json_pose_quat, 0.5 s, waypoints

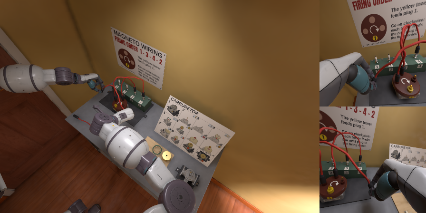R 680 187 152, 21 29 -93, 94 -34 10, 1, tips 20 44 153, 24 76 156, 9 56 78. L 693 484 156, 17 -30 -94, -92 -40 -4, 1, tips 20 -44 153, 24 -76 156, 9 -56 78. Base. Camera 454 -230 953, 45 34 -83, 68 -73 8
{"right": {"position": [0.680, 0.187, 0.152], "rotation": [0.060, -0.800, -0.571, -0.173], "gripper": 0.001, "thumb": [0.020, 0.044, 0.153], "index": [0.024, 0.076, 0.156], "middle": [0.009, 0.056, 0.078]}, "left": {"position": [0.693, 0.484, 0.156], "rotation": [0.079, 0.822, -0.542, 0.157], "gripper": 0.001, "thumb": [0.020, -0.044, 0.153], "index": [0.024, -0.076, 0.156], "middle": [0.009, -0.056, 0.078]}, "base": [0.000, 0.000, 0.000]}

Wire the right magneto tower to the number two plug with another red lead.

{"right": {"position": [0.722, 0.251, 0.160], "rotation": [0.172, -0.807, -0.482, -0.296], "gripper": 0.000, "thumb": [0.023, 0.063, 0.147], "index": [0.027, 0.057, 0.150], "middle": [0.009, 0.056, 0.079]}, "left": {"position": [0.793, 0.475, 0.178], "rotation": [0.184, 0.805, -0.485, 0.289], "gripper": 0.000, "thumb": [0.023, -0.062, 0.147], "index": [0.027, -0.057, 0.150]}}
